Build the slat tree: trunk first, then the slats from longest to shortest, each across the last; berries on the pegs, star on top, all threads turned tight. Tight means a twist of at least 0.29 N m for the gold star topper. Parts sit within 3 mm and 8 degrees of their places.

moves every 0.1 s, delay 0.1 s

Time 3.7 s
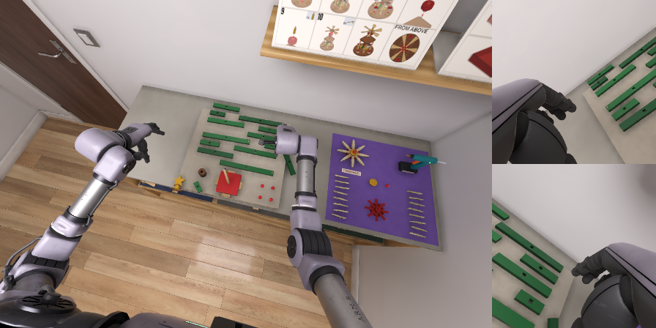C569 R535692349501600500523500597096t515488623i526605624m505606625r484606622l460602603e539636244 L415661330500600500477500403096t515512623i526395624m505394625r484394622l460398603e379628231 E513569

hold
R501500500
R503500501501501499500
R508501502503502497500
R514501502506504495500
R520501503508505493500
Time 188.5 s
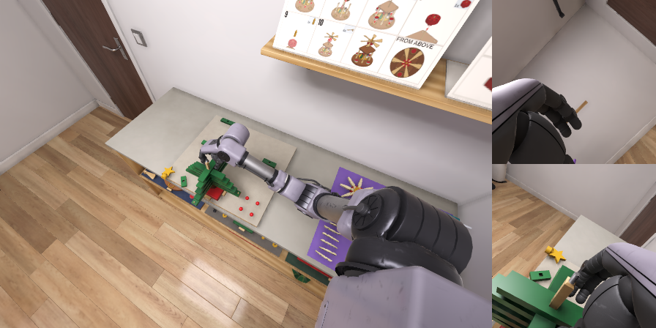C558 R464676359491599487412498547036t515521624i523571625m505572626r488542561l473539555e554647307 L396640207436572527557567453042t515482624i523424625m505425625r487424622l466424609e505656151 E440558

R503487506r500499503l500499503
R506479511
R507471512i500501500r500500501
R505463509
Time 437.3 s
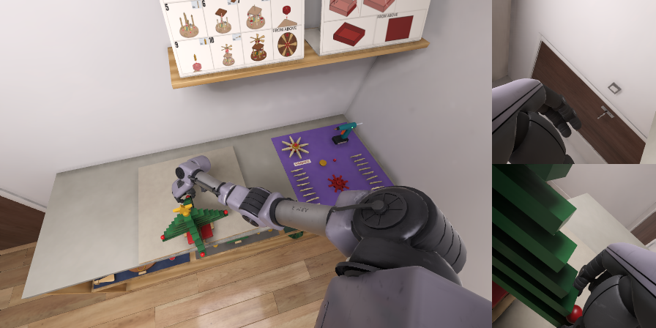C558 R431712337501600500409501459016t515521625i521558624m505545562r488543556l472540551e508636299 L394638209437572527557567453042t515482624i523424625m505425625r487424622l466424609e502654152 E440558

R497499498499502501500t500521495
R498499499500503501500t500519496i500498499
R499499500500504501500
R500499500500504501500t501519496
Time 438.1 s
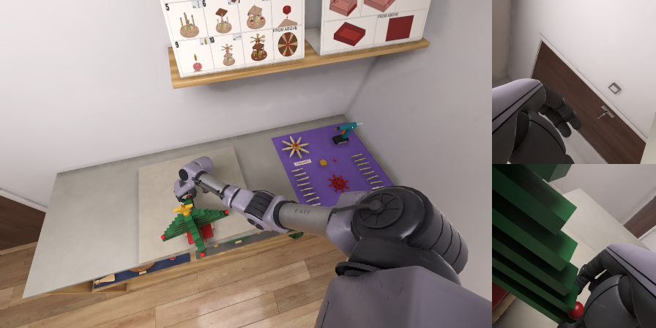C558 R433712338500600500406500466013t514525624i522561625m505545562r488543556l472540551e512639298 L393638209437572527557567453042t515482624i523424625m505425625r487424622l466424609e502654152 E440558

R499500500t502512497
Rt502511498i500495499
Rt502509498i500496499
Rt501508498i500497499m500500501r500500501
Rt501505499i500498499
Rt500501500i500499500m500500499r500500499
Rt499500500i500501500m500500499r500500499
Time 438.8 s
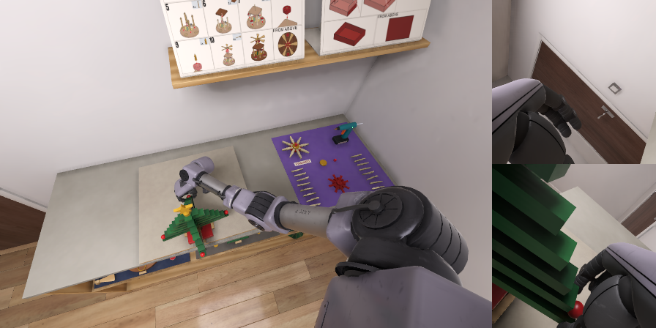C558 R433712338500600500405500468015t514524625i522562625m505545562r488543556l472540551e513640298 L393638209437572527557567453042t515482624i523424625m505425625r487424622l466424609e502654152 E440558

Rt500499500
Ri500502500
hold
Rt500497499i500504500
Rt500494499i501509500m500499505r500498505l500498504
Rm500499506r500499506l500499504
Rt501498500m500500506r500500506l500499505
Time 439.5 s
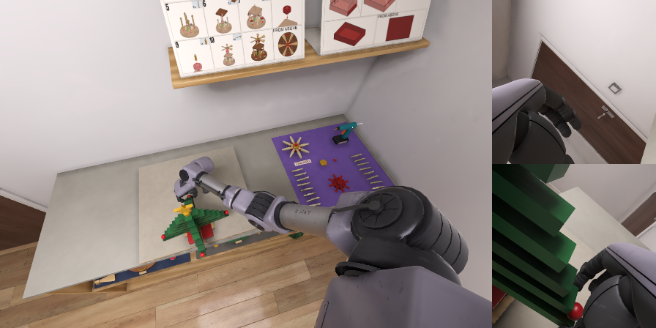C558 R433712338500600500405500468022t514520624i522568625m505545563r488542557l472540552e513640298 L393638209437572527557567453042t515482624i523424625m505425625r487424622l466424609e503654152 E440558

Rt500501500m500500506r500499505l500499504
Rm500500505r500499504l500499504
R500497500t500502500m500499504r500499503
R500492501
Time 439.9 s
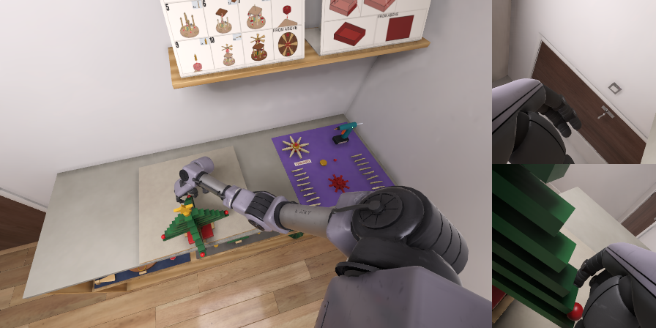C558 R433712338500600500405500468026t515518624i523573625m505544572r489541564l473538558e513640298 L393638209437572527557568453042t515482624i523424625m505425625r487424622l466424609e503654152 E440558

R499485503
R499475507500499500500
R501467507500496502500t500498500i500503500
R506463503501491504500
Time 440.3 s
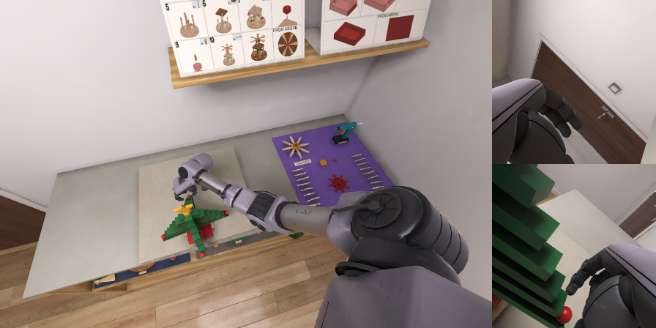C558 R433705339500600500405500467024t515519624i523573625m505543574r489540566l473538559e514640298 L393638209437572527557567453042t515482624i523424625m505425625r487424622l466424609e502654152 E440558

R512463497502486505500
R516463494503483506500
R520465492502482507500
R525470490502481507500
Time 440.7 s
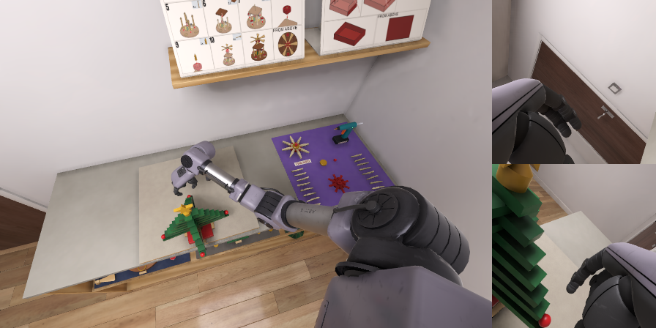C558 R436690339492600503413495451027t515518624i523576625m505543574r489540566l473538559e521643300 L393638209437572527557567453042t515482624i523424625m505425625r487424622l466424609e502654152 E440558

R529481488502482507500
R534491485502481507500
R539499483502481507500
R541501482502481507500
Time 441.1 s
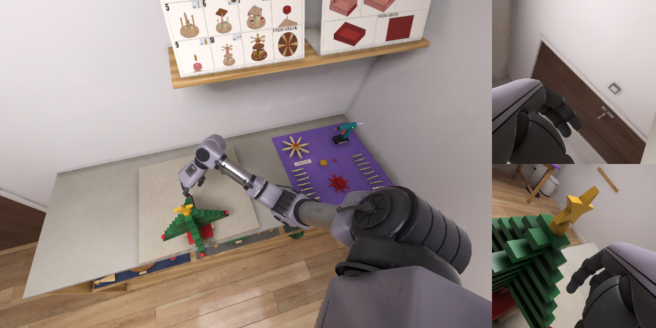C558 R448680334481598504430489430027t515518624i523576625m505543574r489540566l473538559e534646303 L393638209437572527557567453042t515482624i523424625m505425625r487424622l466424609e502654152 E440558

R540502482502482507500
R540501483502481507500
R540503484502481507500
R537505485502482507500
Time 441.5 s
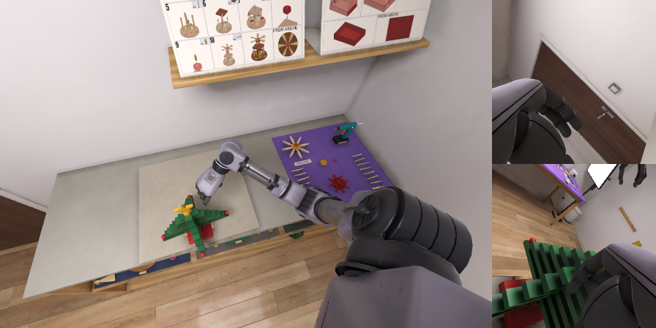C558 R465680326470595501453486413027t515518624i523576625m505543574r489540566l473538559e554647305 L393638209437572527557567453042t515482624i523424625m505425625r487424622l466424609e502654152 E440558

R529513487502482507500
R518526493503481507500
R507536498503481507500
R502541500503481507500
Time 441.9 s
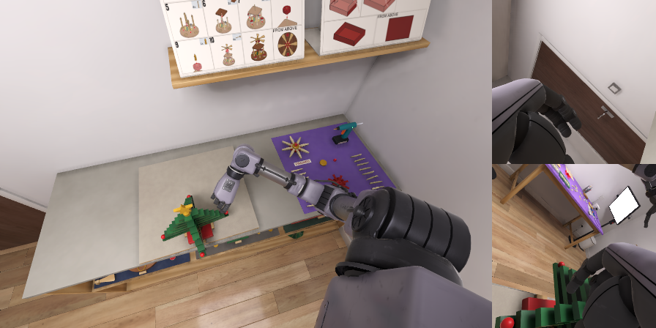C558 R477686321460592496479487403027t515518624i523576625m505543574r489540566l473538559e566645306 L393638209437572527557567453042t515482624i523424625m505425625r487424622l466424609e502654152 E440558

R501539501503483506500
R501529500502488504500
R500518500501492503500
R500508500
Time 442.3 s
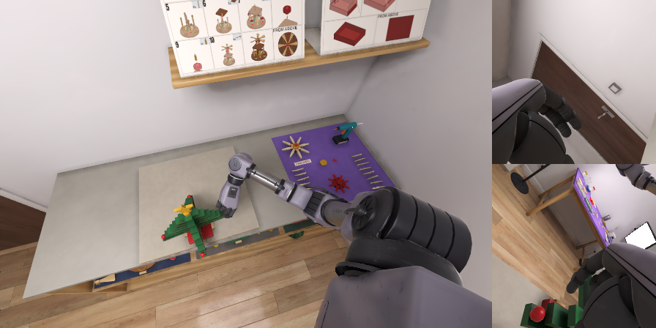C558 R477701321454588489504489401027t515518624i523576625m505543574r489540566l473538559e557648302 L393638209437572527557568453042t515482624i523424625m505425625r487424622l466424609e503654152 E440558

hold
hold
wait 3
R500500501
hold
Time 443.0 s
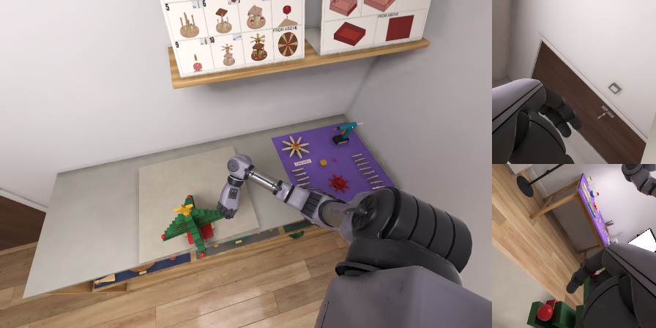C558 R477703321453587488507490401027t515518624i523576625m505543574r489540566l473538559e556649302 L393638209437572527557567453042t515482624i523424625m505425625r487424622l466424609e503654152 E440558

hold
hold
R501505500
R501511499
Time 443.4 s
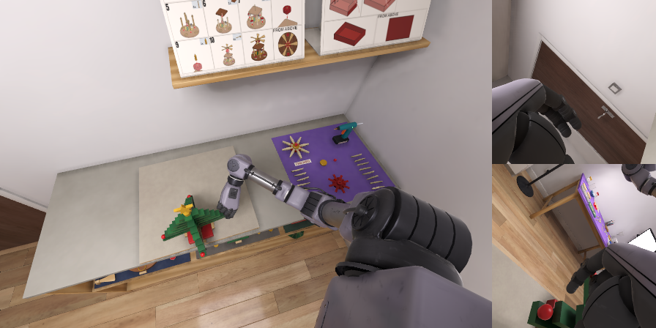C558 R477703321453587488507490401027t515518624i523576625m505543574r489540566l473538559e556648302 L393638209437572527557567453042t515482624i523424625m505425625r487424622l466424609e503654152 E440558

R500516498
R499519498501501500500
R500517499
R501514500
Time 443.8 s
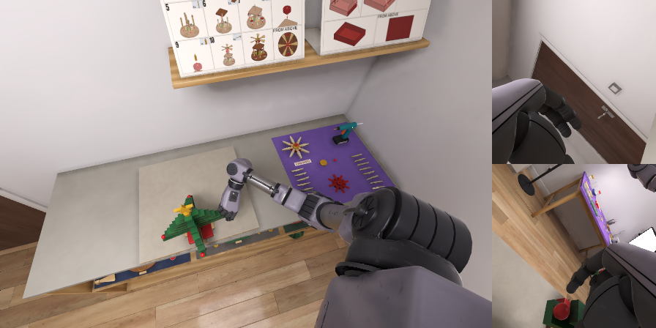C558 R477710320453588489507491401027t515518624i523576625m505543574r489540566l473538559e554649300 L393638209437572527557567453042t515482624i523424625m505425625r487424622l466424609e503654152 E440558

R500510500
R499507500
R499504500
hold
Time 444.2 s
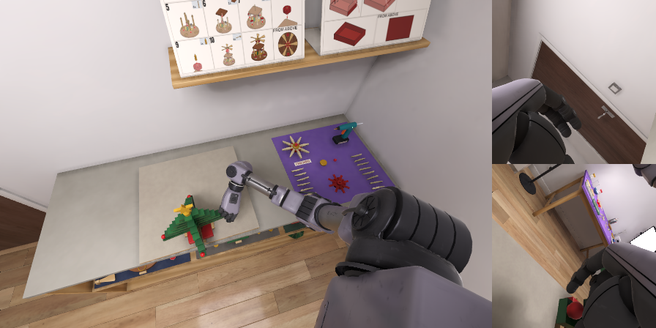C558 R477714320453588489506491401027t515518624i523576625m505543574r489540566l473538559e552650300 L393638209437572527557568453042t515482624i523424625m505425625r487424622l466424609e503654152 E440558

hold
Rt500501500i500499500
Rt500505500i499496500
Rt500508500i499492500
Rt500510500i499490500
Rt501502500i500497500
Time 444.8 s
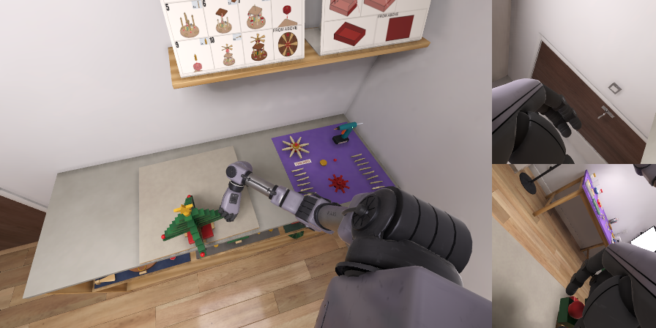C558 R477714320453588489506491401020t515522624i523572625m505543574r489540566l473538559e552650300 L393638209437572527557567453042t515482624i523424625m505425625r487424622l466424609e503654152 E440558

Rt501511498i499490497m500500498r500500498l500500498
Rt502521494i498481493m500500497r500500497
Rt503528490i498476490m500500497r500500497l500500497
Rt503522493i499481493m500500497r500500497
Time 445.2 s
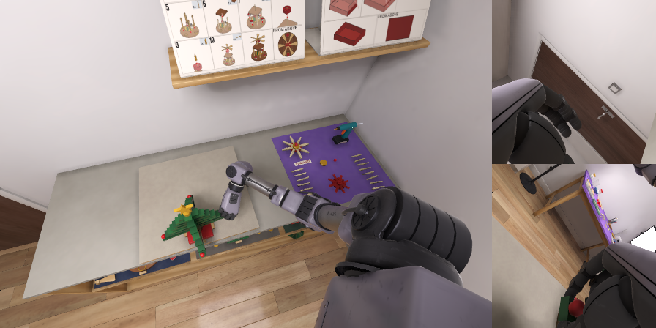C558 R477715321453588489506491401011t515528624i522564624m505543572r489540564l473538558e552650300 L393638209437572527557568453042t515482624i523424625m505425625r487424622l466424609e503654152 E440558

R501499498500501500500t504525492i498479492m500500497r500500497l500500498
R501499497500502500500t504525491i498478491m500500497r500500497l500500498
R502500495500503500500t504525491m500500497r500501497l500500498
R502500494499504500500t504523492i498480492m500500497r500501497l500501498
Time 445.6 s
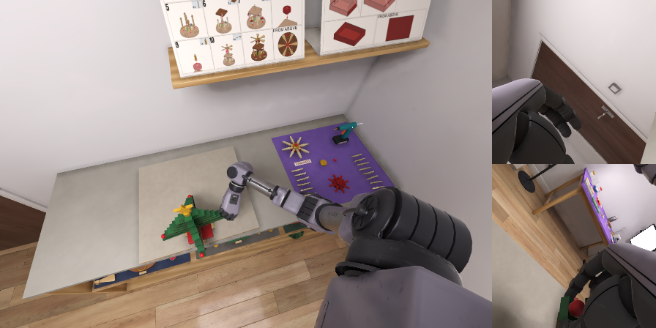C558 R477714320453588490504491401010t514529624i522563624m505543568r489540559l473538555e553650299 L393638209437572527557568453042t515482624i523424625m505425625r487424622l466424609e503654152 E440558

R502500494499504500500t504522493i499482493m500500497l500501498
R501500494500504500500t504520494i499484494m500500497r500501498l500501498
R501500494500504500500t504518494i499485495m500501498l500501498
R501500493500504500500t504517495i499487496r500501499
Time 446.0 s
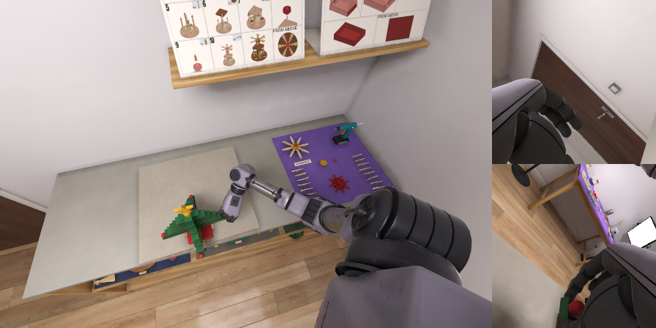C558 R478714318453588492498491400010t514528624i522562624m505544564r488542556l472539552e556650297 L393638209437572527557568453042t515482624i523424625m505425625r487424622l466424609e502654152 E440558

R501500494500503500500t504516495i499489496m500501499l500501499
R501500494500503500500i499491497
R501500494t503515496i499492497
R501500495499502500500t504516496
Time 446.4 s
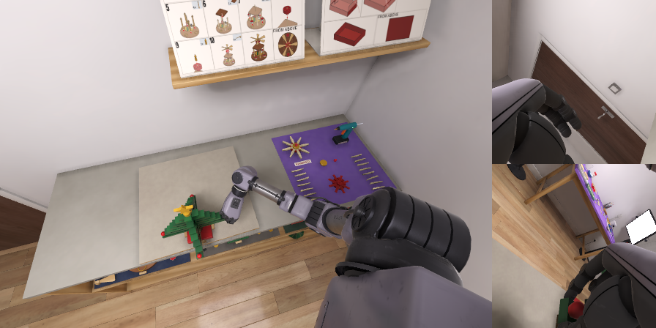C558 R478714317452588495494491401012t514526624i522562624m505545563r488543556l472540551e559651296 L393638209437572527557568453042t515482624i523424625m505425625r487424622l466424609e503654152 E440558

R501500495499502500500t504518495i499491497
R502500495500502500500t504520494i499490496
hold
Ri499490497
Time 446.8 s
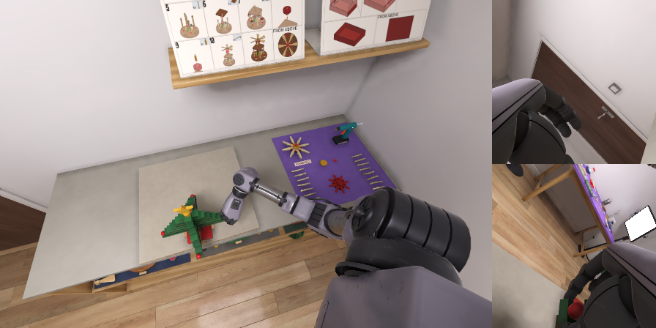C558 R478714316452588496491491401012t513526624i522561624m505545563r488543556l472540551e561651295 L393638209437572527557568453042t515482624i523424625m505425625r487424622l466424609e503654152 E440558

Rt505523493i499489496
Rt506525492i499488495
Rt505522494i499489496
R501500496499501500500t505521494i499490496
R501500495i499491497
R502500495499501499500t505520495i499492498
R502501494499502499500t505519495i499493498
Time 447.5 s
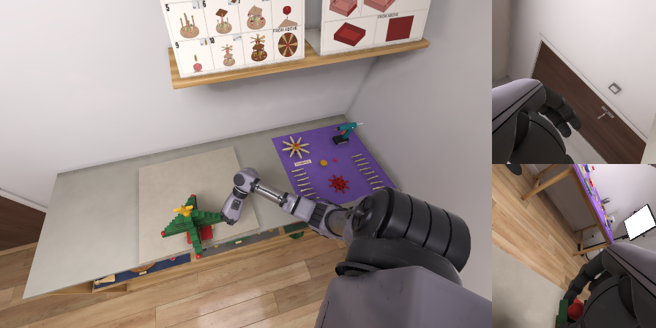C558 R478714316452588497490491401013t513525624i522560624m505545563r488543556l472540551e561651294 L393638209437572527557568453042t515482624i523424625m505425625r487424622l466424609e503654152 E440558

R502501494t505518495i499494498
R502501494500501500500t506517496i500496499
R502501494500501500500t506515496i500498499
R502501493499502500500t506515497i500499500
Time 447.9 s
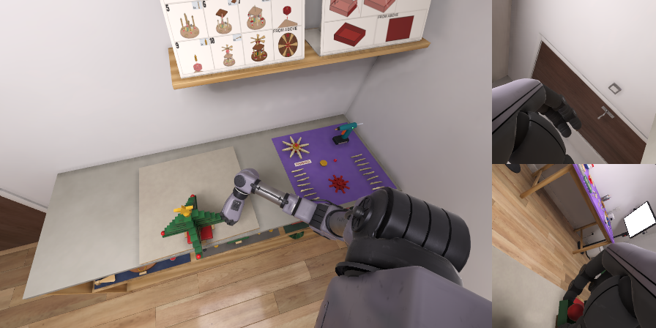C558 R479714316452588498488491401014t513524625i522560624m505545563r488543556l472540551e562651294 L393638209437572527557568453042t515482624i523424625m505425625r487424622l466424609e503654152 E440558

Rt505514497
Rt505519496i499496499
hold
Rt506518496i500498499
Rt505516496i500500499
Rt505514497i500501500
R503501494499501499500t505516496
R503501493t506525493i499494498m500500501
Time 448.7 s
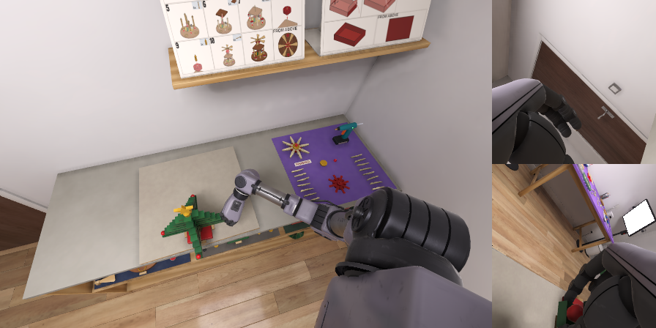C558 R478714315452588499487491401015t514523625i522560624m505545563r488543556l472540551e563652293 L393638209437572527557568453042t515482624i523424625m505425625r487424622l466424609e503654152 E440558

R503501493499501500500t503525493i499487495
R503501493499502500500t503524493
R503501493i499491496m500500499
R502501493t506523494i500493497
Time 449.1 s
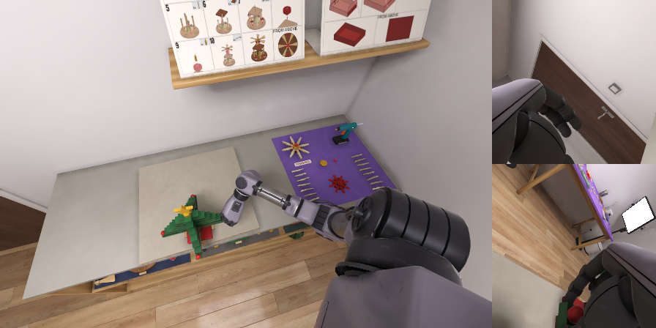C558 R479714315452588500485491402014t511522625i521557623m505545563r488543556l472540551e564652292 L393638209437572527557568453042t515482624i523424625m505425625r487424622l466424609e503654152 E440558

R502501493499501500500i499495498
hold
Rt506523494
hold
Ri500496498
Rt507523495
R502501495499499499500
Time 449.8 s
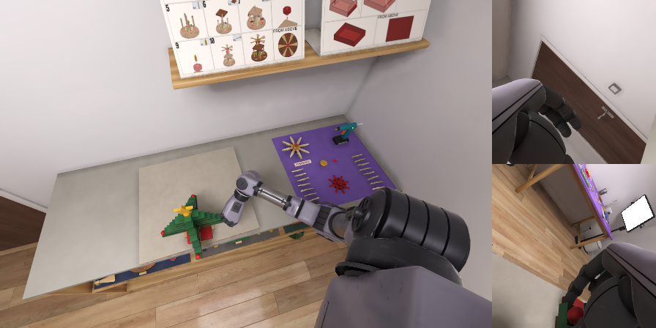C558 R479714314451587500484491402014t512522625i521557623m505545562r488543556l472540551e564652292 L393638209437572527557568453042t515482624i523424625m505425625r487424622l466424609e503654152 E440558

R501500497499497499500t507524494i500494498
R501500498499497499500
R501501500499497500500t506523494i499494498
R501501500499496500500t506522494i500494498
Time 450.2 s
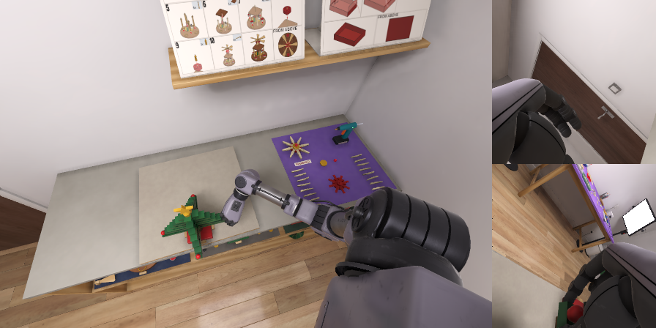C558 R479714315452588498487491401014t513523625i521558623m505545562r488543556l472540551e563652293 L393638209437572527557568453042t515482624i523424625m505425625r487424622l466424609e503654152 E440558

R501501501500496500500t506520495
R500501502500497500500t505519495
R500500502500497499500t504520495i499491497
Ri499490496
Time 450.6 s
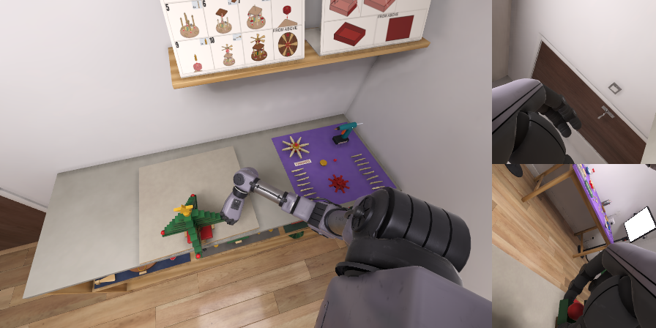C558 R479714316452588495492490401012t514525624i522561624m505545562r488543556l472540551e561651295 L393638209437572527557568453042t515482624i523424625m505425625r487424622l466424609e503654152 E440558

R500501500t504518495i499488496
Ri499488496
hold
Rt503513497i499491497
Rt501504499i500497499
R500500500t500499500i500501500
hold
Ri500501500
Rt501500500i500501500
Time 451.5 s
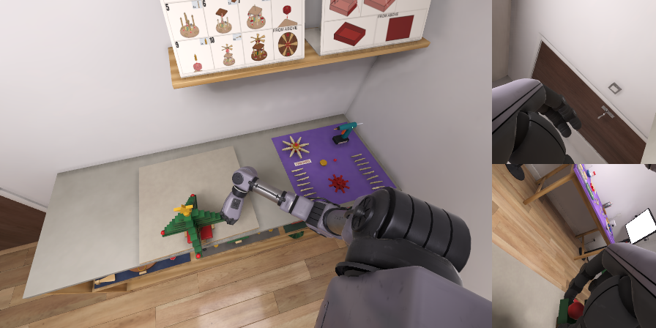C558 R479714316453588495493491401015t514524624i522563624m505545562r488543556l472540551e560651295 L393638209437572527557568453042t515482624i523424625m505425625r487424622l466424609e503654152 E440558

Rt500497500i500503500
Rt501493500i501508501m500499503r500499503l500499502
Rt501493500i501509501m500499506r500498506l500499504
Rt501497500m500500507r500498506l500499504
Ri500504501m500500506r500499505l500499505
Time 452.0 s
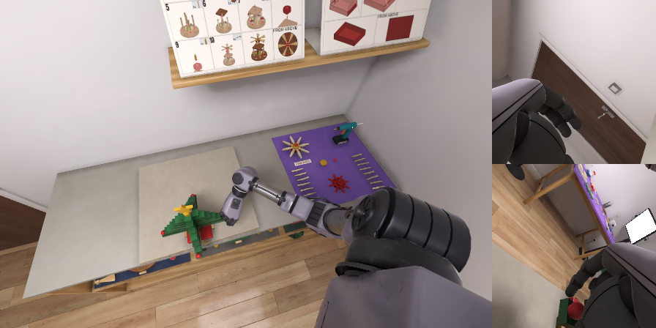C558 R479714316453588495493491401025t515518624i523572625m505544567r489541560l473539554e560651295 L393638209437572527557568453042t515482624i523424625m505425625r487424622l466424609e503654152 E440558

Rm500500506r500500504l500499504
Ri500501500r500500503l500499503
R501496500l500499502
R502490500
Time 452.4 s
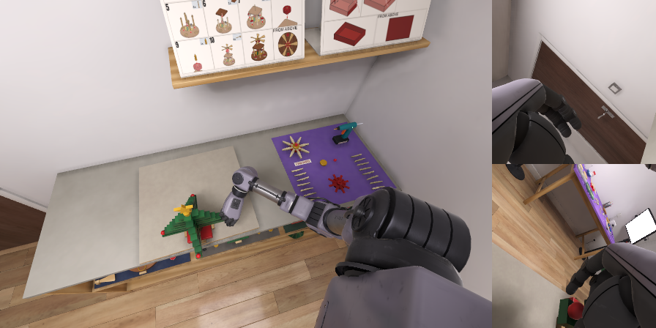C558 R479714316453588495493491401026t515518624i523574626m505544574r489540565l473538559e560651295 L393638209437572527557568453042t515482624i523424625m505425625r487424622l466424609e503654152 E440558

R506481502
R510474505
R515469514
R519467523
